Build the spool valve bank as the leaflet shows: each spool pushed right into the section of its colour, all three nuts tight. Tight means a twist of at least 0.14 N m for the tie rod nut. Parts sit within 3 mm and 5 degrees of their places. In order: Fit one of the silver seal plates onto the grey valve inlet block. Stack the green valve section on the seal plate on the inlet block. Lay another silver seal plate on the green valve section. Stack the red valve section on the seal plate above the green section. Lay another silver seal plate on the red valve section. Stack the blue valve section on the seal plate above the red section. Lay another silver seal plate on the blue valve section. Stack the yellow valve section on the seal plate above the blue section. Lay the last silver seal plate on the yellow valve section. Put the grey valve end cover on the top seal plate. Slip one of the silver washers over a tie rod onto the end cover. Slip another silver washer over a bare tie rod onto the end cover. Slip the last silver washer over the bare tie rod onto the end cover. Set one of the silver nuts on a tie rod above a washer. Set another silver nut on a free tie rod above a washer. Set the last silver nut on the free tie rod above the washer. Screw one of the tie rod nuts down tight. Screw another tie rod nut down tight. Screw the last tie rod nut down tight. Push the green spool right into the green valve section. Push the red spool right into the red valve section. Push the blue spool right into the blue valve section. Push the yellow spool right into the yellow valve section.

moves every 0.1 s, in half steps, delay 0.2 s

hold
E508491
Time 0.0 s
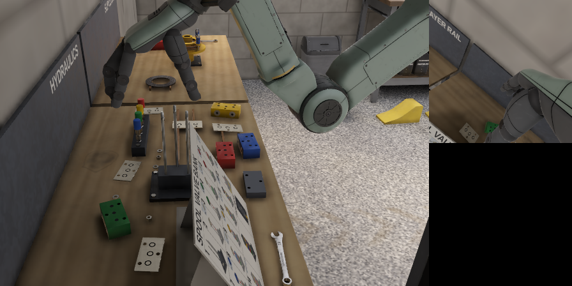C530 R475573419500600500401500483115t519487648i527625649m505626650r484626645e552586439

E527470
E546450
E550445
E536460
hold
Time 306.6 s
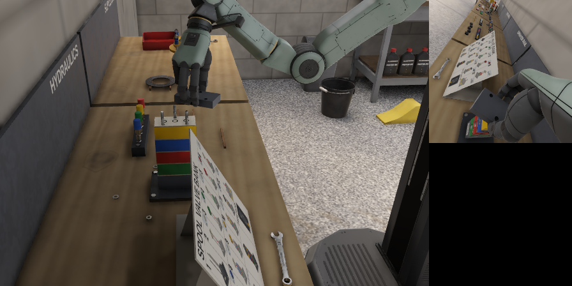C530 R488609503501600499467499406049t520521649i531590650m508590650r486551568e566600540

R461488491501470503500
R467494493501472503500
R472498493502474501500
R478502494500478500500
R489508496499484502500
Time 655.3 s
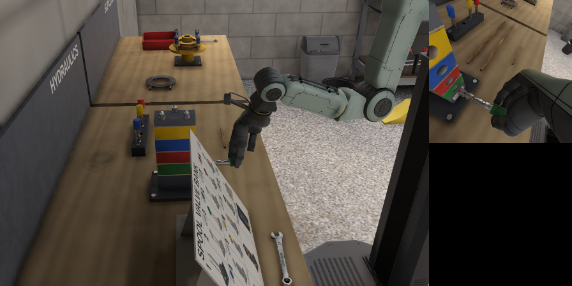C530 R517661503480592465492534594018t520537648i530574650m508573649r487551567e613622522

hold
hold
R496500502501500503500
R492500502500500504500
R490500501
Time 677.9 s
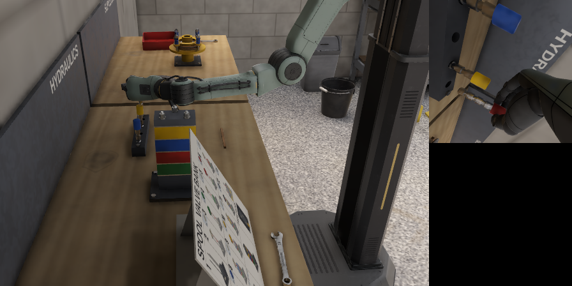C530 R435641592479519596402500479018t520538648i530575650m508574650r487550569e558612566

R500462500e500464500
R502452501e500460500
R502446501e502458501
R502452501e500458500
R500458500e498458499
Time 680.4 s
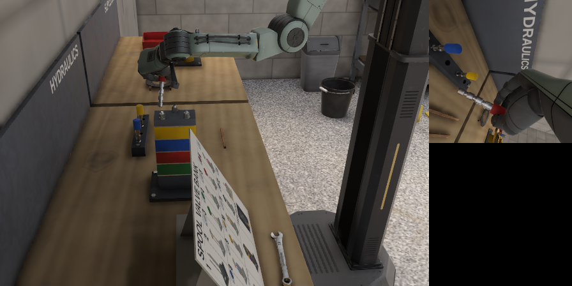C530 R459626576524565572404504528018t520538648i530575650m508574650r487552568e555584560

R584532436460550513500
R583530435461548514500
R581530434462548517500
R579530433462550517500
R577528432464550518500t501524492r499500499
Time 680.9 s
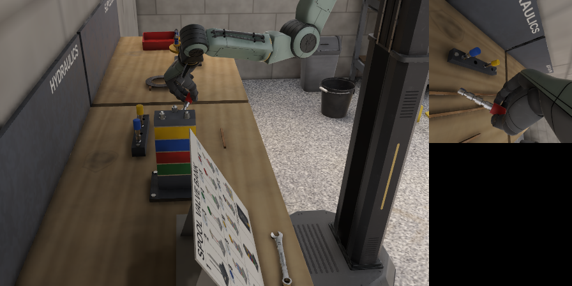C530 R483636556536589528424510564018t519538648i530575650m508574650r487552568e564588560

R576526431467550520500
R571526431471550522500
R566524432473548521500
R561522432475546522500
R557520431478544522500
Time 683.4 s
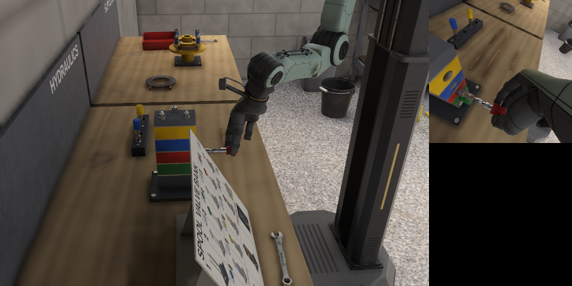C530 R514651503479591465495535594017t519538648i530575650m508574650r486552567e587595560

R491498499
hold
hold
hold
R486500501
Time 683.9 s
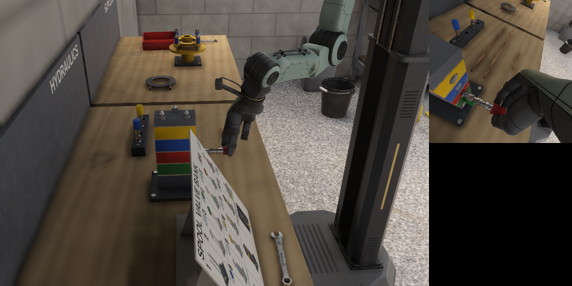C530 R512651503479591465495535594017t519538648i530575650m508574650r486552567e586594559

R470500499
R458498496
R451498497
R448498497
R451498497
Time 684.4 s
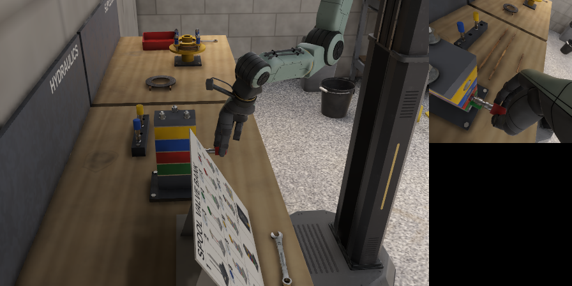C530 R505651503479591465495535594017t519538648i530575650m508574650r486552567e583593556

R460498497
R470498499
R479498499
R487498499
hold
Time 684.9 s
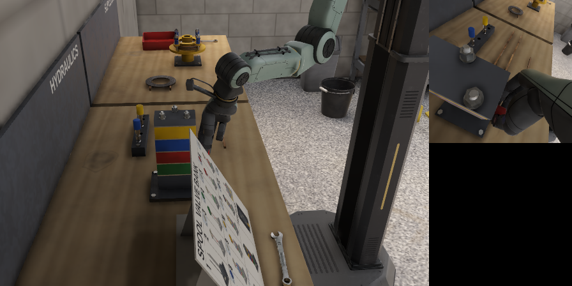C530 R493651502479591465495535594017t519538648i530575650m508574650r486552567e575590552

hold
hold
Rt501512497i500493498m500494498
R498500499t501500500i500500501m500499500
Rt500499500i500501500m500501500
hold
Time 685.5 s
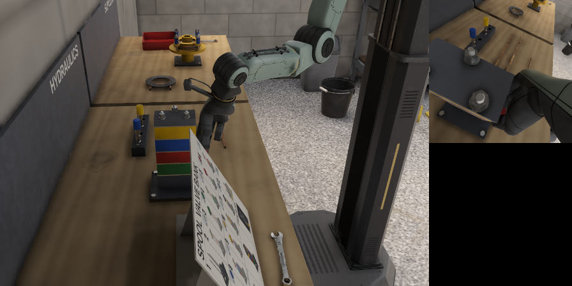C530 R493651502479591465495535594018t519538648i530575650m508574650r486552567e574590551

Rt500500499i500501499m500501499
Rt500499500i500502500
Rt500496500i500506500m500505500r500500501
Rt500495500i501507500m500507500r500498506
Ri501507500m500505500r501497508
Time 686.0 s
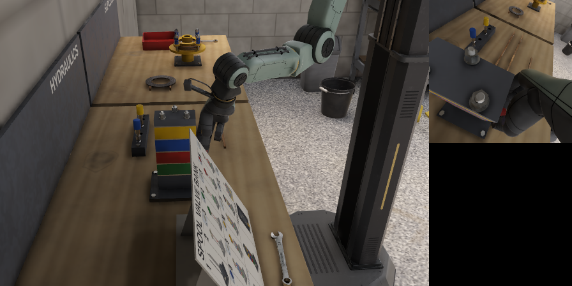C530 R492651502479591465495535594022t519535648i530576650m508576650r486552567e574590551

Rt501498500i502506500m500501500r501497508
R508500502r500499506
R526500504i502504501r500500504
R542500504i501501501
R546500504i499497500r500500502
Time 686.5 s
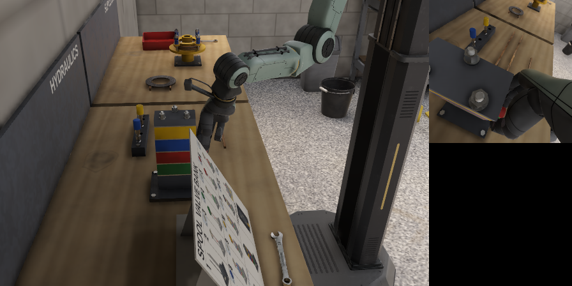C530 R493651502479591465495535594034t519530648i531584649m508582650r487548577e574590551

R539496493r500500501
R526492476i499497500
R507492469
R491494476
R485496486
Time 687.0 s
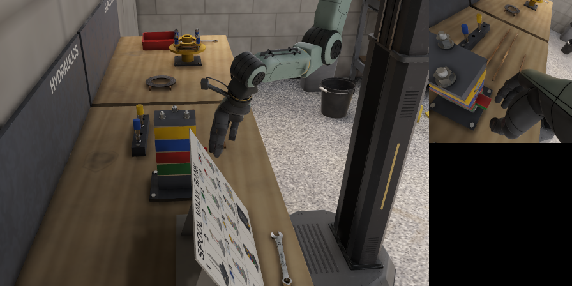C530 R503650500479591465495535594033t519530649i531582650m508582650r486548580e580592554

R486498496
R491498499
hold
hold
Ri501500500
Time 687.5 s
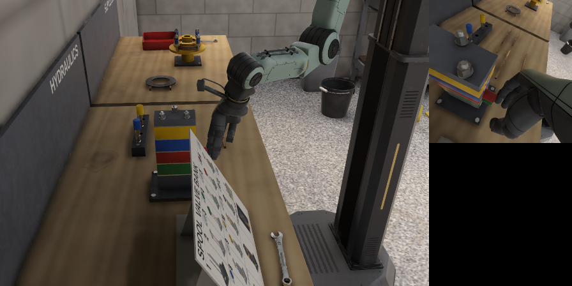C530 R501649496479591465495535594032t519530649i530581650m508582650r486548580e577590550

hold
R496498502
Ri502501500
R502492504
R517478510
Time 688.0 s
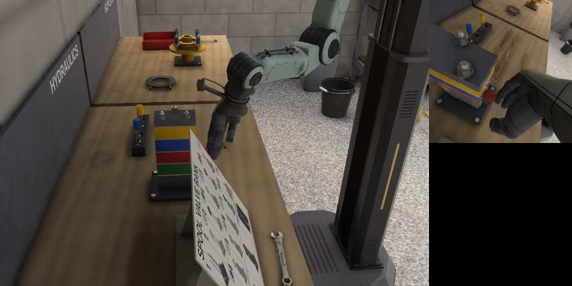C530 R501649497479591465495535594032t519530649i530581650m508582650r486548580e577590550

R520474521500498500500
R509484536i499500500
R496492542503488495500
R487494539507470488500
R479496536514458485500
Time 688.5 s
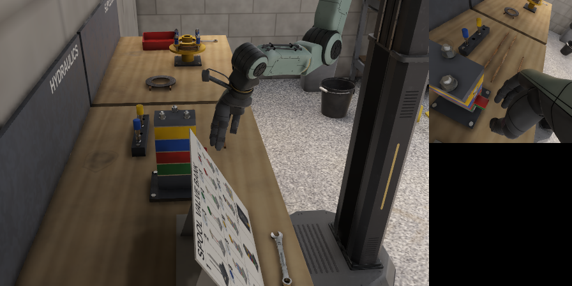C530 R504645502480592465493535594033t519530649i531582650m508582650r486548580e580592554

R474496536519452483500
R474494536523448485500
R474494536523446488500
R473494533525448489500
R470496531527448493500
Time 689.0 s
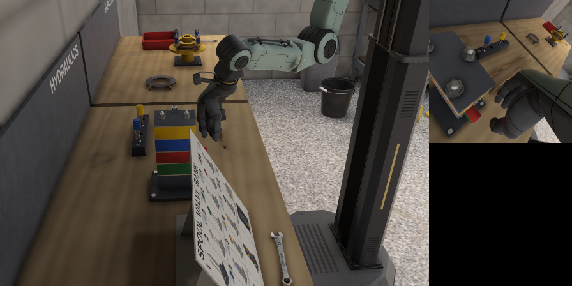C530 R498643513507597477457523587033t519530649i531582650m508582650r486548580e577592556

R468498530529448494500
R468498530528448496500
R468498527528448496500
R467498529530448497500
R465498528531448499500
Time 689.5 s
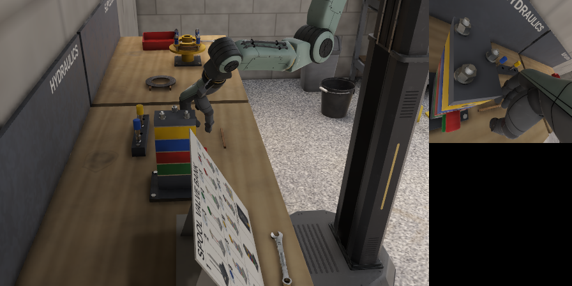C530 R490643523518598510420508560033t519530649i531582650m508582650r486548580e574591555

R463500527531450499500
R461500526532450500500
R461500526533450503500
R461502526533452503500
R459504527535452504500
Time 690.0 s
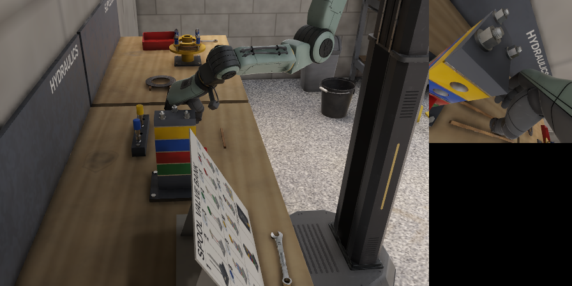C530 R479642532506589546401498516033t519530649i531582650m508582650r486548580e575591557

R457504526535452507500
R457504526535452507500
R457506526536454510500
R455506525536454514500
R453508525535454516500
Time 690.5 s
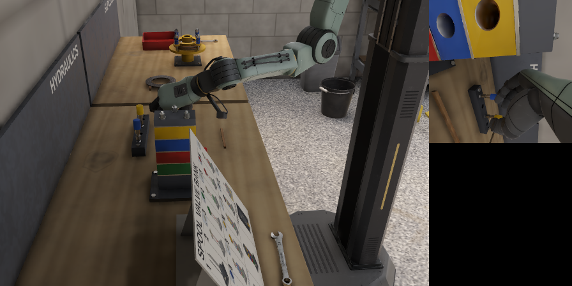C530 R465641541475568569405497469033t519530649i531582650m508582650r486548580e578593561

R451508524534454518500
R456508523531456518500
R463508520524464519500
R465506516519468518500
R471506513514472515500
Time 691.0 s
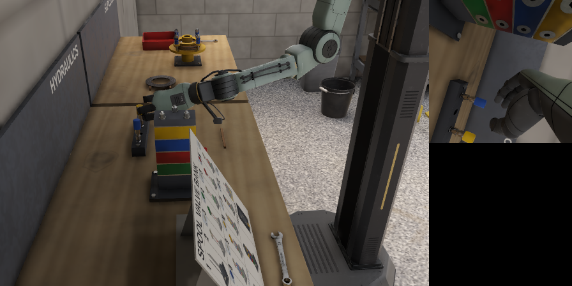C530 R451642547438538569426500433033t519530649i531582650m508582650r486548580e582595567

R481506509508480510500
R486504508505486508500
R487502506503490506500
R488504505503490506500
R487504506505490508500
